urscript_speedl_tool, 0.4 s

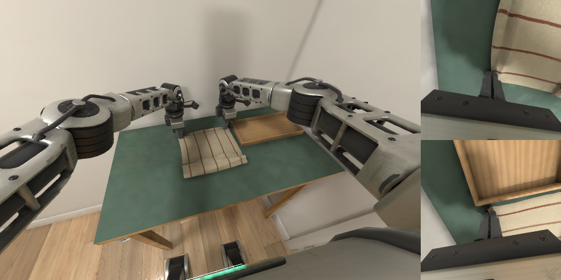R 69 459 502, 0 100 0, 26 0 -96, 2. L -136 459 443, 0 100 0, 26 0 -96, 2. Base. Head -12 48. Camera 473, 0 74 67, 100 0 0

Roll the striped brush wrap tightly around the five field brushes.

speedl(in_tool([0.002, 0.059, -0.081, 0.02, -0.01, -0.01]), a=5) # right
rq_move(254) # right
speedl(in_tool([-0.001, 0.053, -0.083, 0.02, 0.00, 0.00]), a=5) # left
rq_move(255) # left
set_base([0.000, 0.000, 0.000])
set_head([0.00, 0.00])
